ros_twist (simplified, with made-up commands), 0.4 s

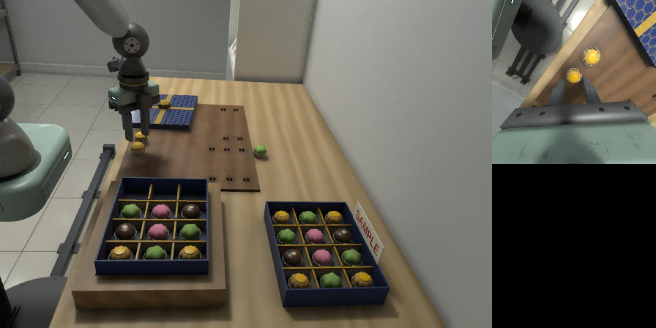R 335 72 69, 0 0 -100, 70 71 0, 36. Base. Camera 491 -796 528, 12 84 -52, 99 -8 8

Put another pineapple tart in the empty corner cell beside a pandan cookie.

twist: {linear: {x: -0.002, y: 0.004, z: -0.017}, angular: {x: 0.00, y: 0.00, z: 0.00}}
gripper: {position: 0.036}
cmd_vel: {linear: {x: 0.000, y: 0.000}, angular: {z: 0.000}}
